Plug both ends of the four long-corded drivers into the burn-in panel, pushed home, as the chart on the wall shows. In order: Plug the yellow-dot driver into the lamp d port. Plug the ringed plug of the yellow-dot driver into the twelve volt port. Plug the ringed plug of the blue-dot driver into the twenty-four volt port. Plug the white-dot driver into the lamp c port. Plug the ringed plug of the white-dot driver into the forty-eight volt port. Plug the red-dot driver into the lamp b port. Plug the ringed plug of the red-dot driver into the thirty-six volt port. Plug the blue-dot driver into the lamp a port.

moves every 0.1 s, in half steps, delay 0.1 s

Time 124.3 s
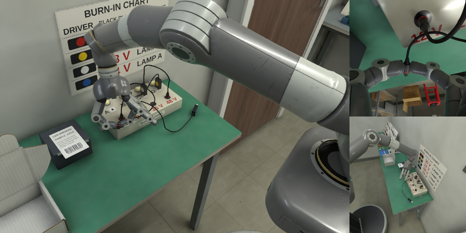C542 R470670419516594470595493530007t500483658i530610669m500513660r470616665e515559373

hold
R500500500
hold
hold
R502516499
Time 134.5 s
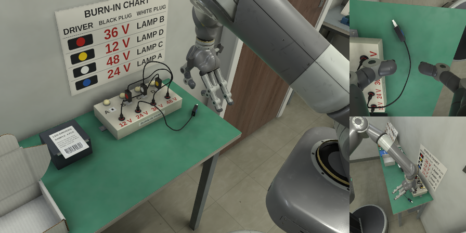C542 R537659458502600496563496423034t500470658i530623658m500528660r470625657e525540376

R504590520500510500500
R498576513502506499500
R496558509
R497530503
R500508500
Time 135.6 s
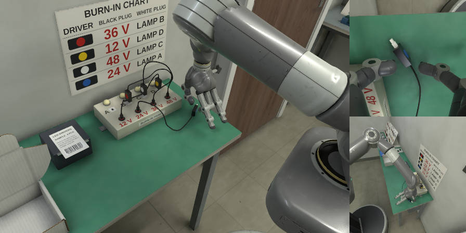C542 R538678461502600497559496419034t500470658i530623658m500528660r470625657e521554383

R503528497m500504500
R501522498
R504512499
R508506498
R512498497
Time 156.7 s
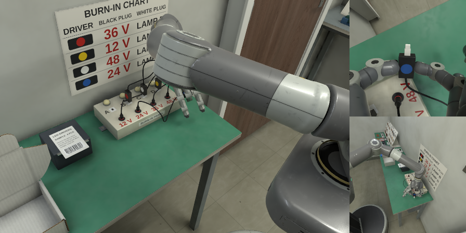C542 R528671471534594503522495403022t500474658i530601674m500520660r470600674e512576375

R506534500
R502530501
R496524499
R493518498
R495508497
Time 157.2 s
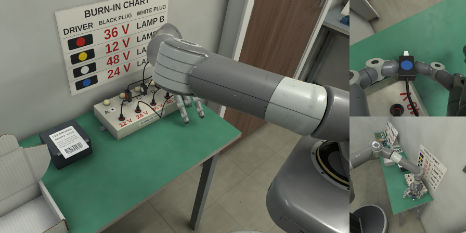C542 R528679471534594503522495403022t500474658i530601674m500520660r470600674e512580376

R498502499
hold
hold
hold
hold
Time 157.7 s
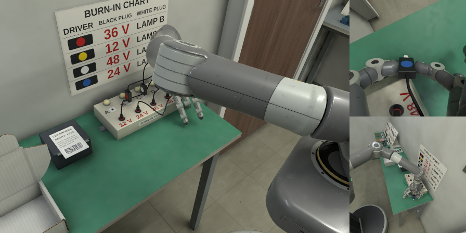C542 R528679470534594503522495403022t500474658i530601674m500520660r470600674e512580376

R502498501t500504498i500501499m500494497r500501499
R504490501t500508496i500502499m500488494r500502499
R507470502t500512494i500501500m500482490r500500499
R509448502i500497501m500482491r500497501
R509430489500498500500t500512495i500495502m500482491r500495502
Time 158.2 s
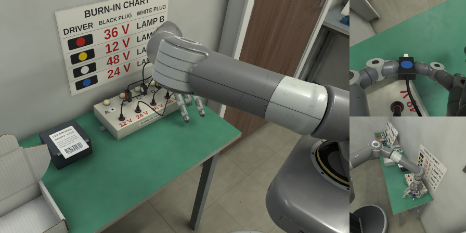C542 R529673471534594503522496403020t500476657i530601673m500519659r470600673e512576375

R508424471499494502500r500496502
R514438440496488507500i500497502r500497502
R519458413495484512500
R504464405494480514500
R483462407492478515500e518426420
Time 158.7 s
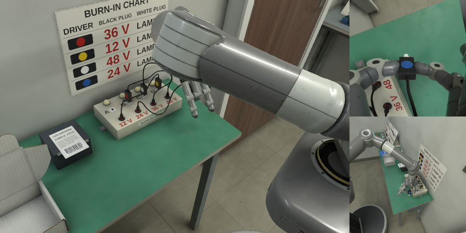C542 R532658453524597505535496406020t500476657i530596676m500519659r470596676e513556358

R458464419492478515500
R438466429490478515500
R425464436489476514500
R422464446489478514500
R412468471489480514500
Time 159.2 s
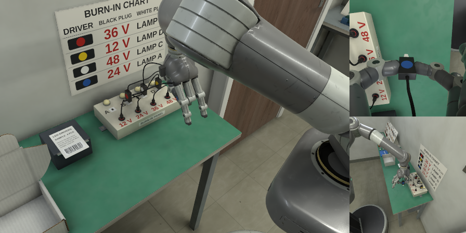C542 R514648434510600501555496417020t500476657i530596676m500519659r470596676e520540343

R408472500489482512500
R410478535492488509500
R417484559495494506500
R425490570497496503500
R425494572497496505500
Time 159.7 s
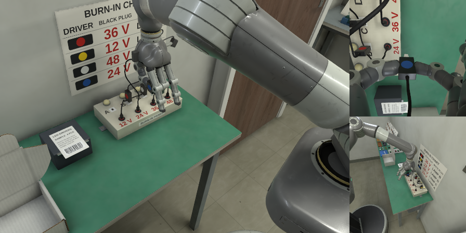C542 R491642444504600496564494423020t500476657i530596676m500519659r470596676e518544357

R416502556
R410514533
R409528502501498502500
R415536481
R433530476i500499500m500480490r500499500
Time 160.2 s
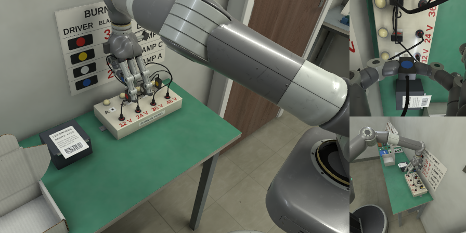C542 R467647450503600495566494425020t500476657i530596676m500519659r470596676e515558370

R450524479
R474514489
hold
R500500500
R500500500501500502500
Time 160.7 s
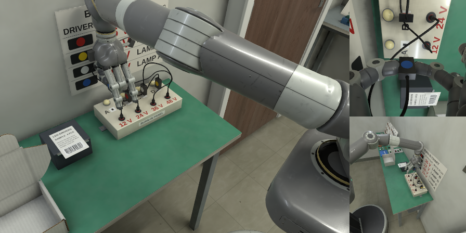C542 R461650447502600495565495425020t500476657i530594676m500519660r470595676e514562370

hold
hold
R501518502495500506500
R501538502490498509500
R503548503488498510500
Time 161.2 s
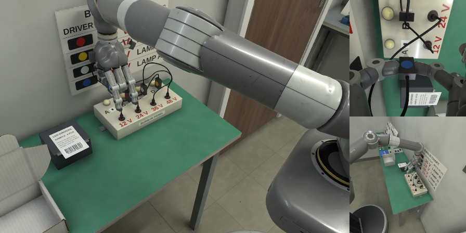C542 R460654447499600492566495425020t500476657i530595676m500519660r470595676e514563372

R502548501488498510500
R500542500492498509500
R500532500
R500518500
hold
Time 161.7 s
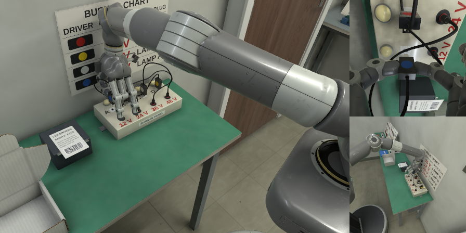C542 R460664447493599486567494426020t500476657i530595676m500519660r470595676e514566376

hold
hold
R502500499502502499500
R502504501504504499500
R502506499
R500508500
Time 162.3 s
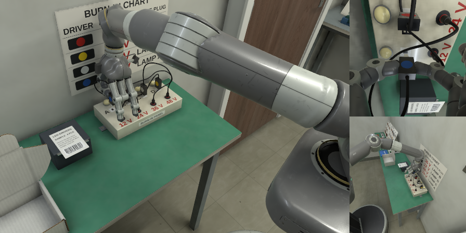C542 R461664447494599488566495425020t500476657i530595676m500519660r470595676e514566375

R501508502
R501510502
R500510500
R500512500
R500512500
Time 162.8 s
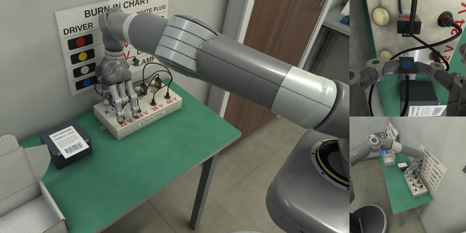C542 R461667447494599488566495425020t500476657i530595676m500519660r470595676e513568375

R502514499
R502516499
R502520499
hold
hold
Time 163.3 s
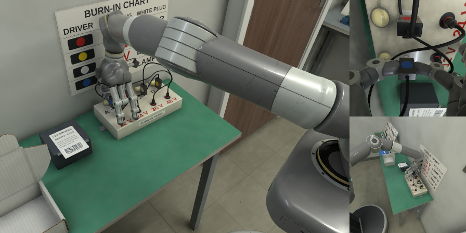C542 R461669447493599488566495425020t500476657i530595676m500519659r470595676e513569376

hold
R500502500
R500496500
R502494499
R502492499
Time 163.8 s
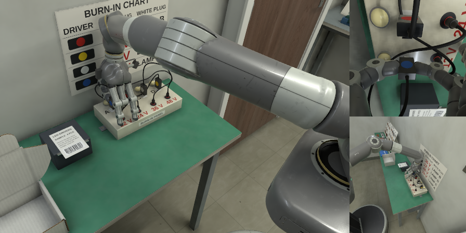C542 R461669447494599488566495425020t500476657i530595676m500519660r470595676e513568375

R500492500
hold
Rt500513494m500480489
hold
hold
R502496501t500509495i500508496m500487492r500508497
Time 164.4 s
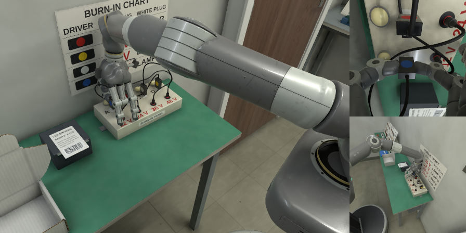C542 R461668447494599488566495425020t500476658i530595676m500519660r470595676e513568375

R502498501t500500499i500517491m500499497r500520489
Rt500494501i500527483m500508500r500523487
Rt500494501i500522485m500509500r500518488
Rt500494501i500514489m500510500r500514489
R499498498t500497499m500508500
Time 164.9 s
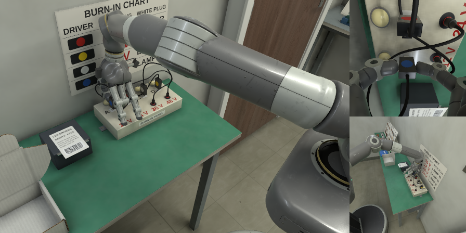C542 R461668447494599488566495425031t500471659i530621660m500525660r470619662e513568375

R499476498t500499499e498494494
R500448500
R502424499504500499500
R502408499507500496500m500498500
R499402498508500493500m500497500
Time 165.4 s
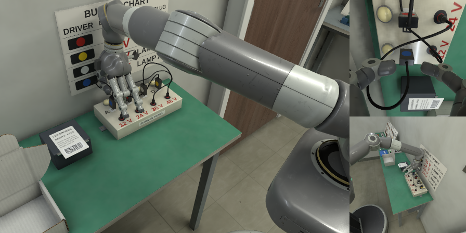C542 R461655447494599490566496425039t500469658i530624657m500531660r470625657e514560372

R499400498510500493500
R500402500508500493500m500498500
R500408500509500495500
R501426502507500496500
R499446498503500497500
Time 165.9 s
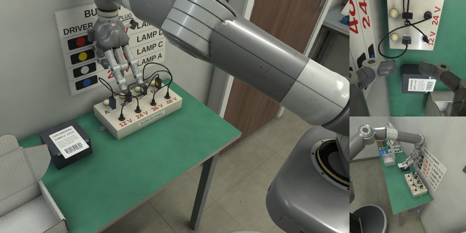C542 R461629447499600499566500425036t500469658i530624657m500528660r470625657e517550367

R498472501501500498500
hold
R500500500
hold
R506500500
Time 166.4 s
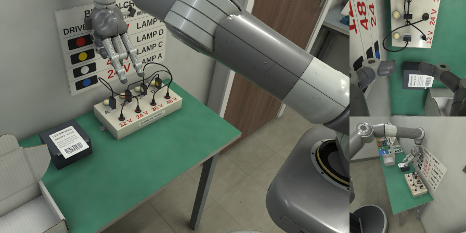C542 R461624447500600500566500425036t500469658i530624657m500528660r470625657e518549367

R528498502495506506500
R554494505491512511500
R581494508488518516500
R598500509487520518500e530446489
R602508508485522521500e532448497
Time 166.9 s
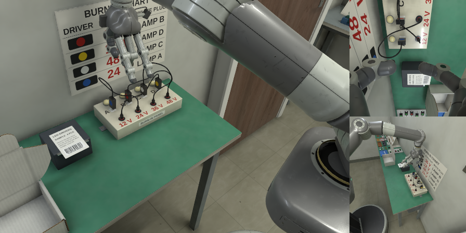C542 R474623448490599494558501418036t500469658i530624657m500528660r470625657e523538364

R605512509485522521500e536450508
R607514510486522523500e539452518
R605516509488522522500
R605518509488524522500
R604518507488522522500
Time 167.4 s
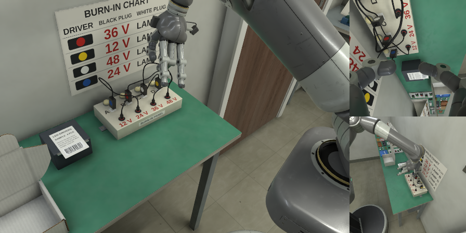C542 R503627450466593487539501408036t500469658i530624657m500528660r470625657e534525369

R602518508490522524500
R596518509492520523500
R579514506495516518500
R557510504495512512500
R530506502497506505500
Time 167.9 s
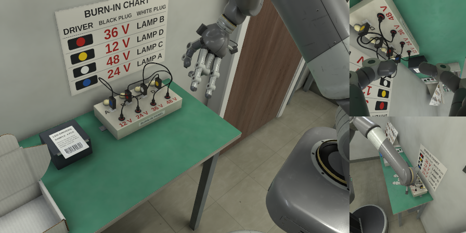C542 R527631452445583489521501402036t500469658i530624657m500528660r470625657e545519380

hold
R500500500500500500500
hold
hold
hold
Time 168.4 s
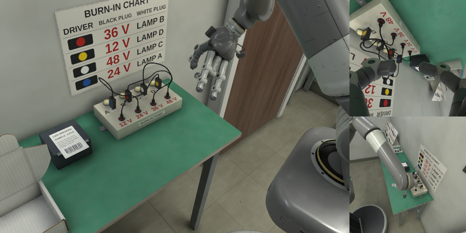C542 R529632452443582489519500402036t500469658i530624657m500528660r470625657e545519381

hold
hold
hold
hold
hold
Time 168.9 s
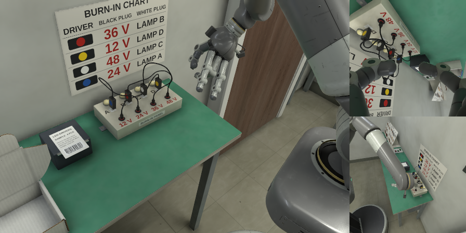C542 R529632452443582489519500402036t500469658i530624657m500528660r470625657e545519381

hold
hold
hold
hold
hold
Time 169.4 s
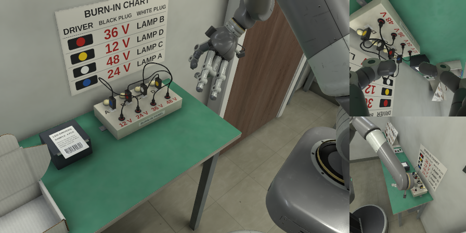C542 R529632452443582489519500402036t500469658i530624657m500528660r470625657e545519381

done
